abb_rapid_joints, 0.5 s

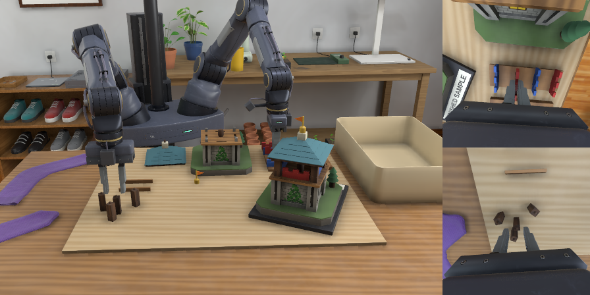R joints 0 57 -11 50 -13 67 16, 661 -282 83, 8 -2 -100, 30 95 0, 31. L joints -4 43 -9 83 -17 54 77, 545 243 60, 0 0 -100, -94 34 0, 5. Torso joints 490. Base. Camera 1653 -374 588, -86 33 -38, 37 93 -2
T_ROB_R: MoveAbsJ [0.0,56.6,-10.5,49.8,-13.1,67.4,15.7], vmax, fine, tool0;
T_ROB_R: g_MoveTo 30.9;
T_ROB_L: MoveAbsJ [-3.6,42.6,-9.1,83.3,-17.1,54.2,76.7], vmax, fine, tool0;
T_ROB_L: g_MoveTo 5.2;
Set_torso [489.7];
Set_base [0.0,0.0,0.0];

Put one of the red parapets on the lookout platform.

T_ROB_L: MoveAbsJ [-14.2,31.7,-8.8,86.0,-16.9,65.7,83.8], vmax, fine, tool0;
T_ROB_L: g_MoveTo 0.0;
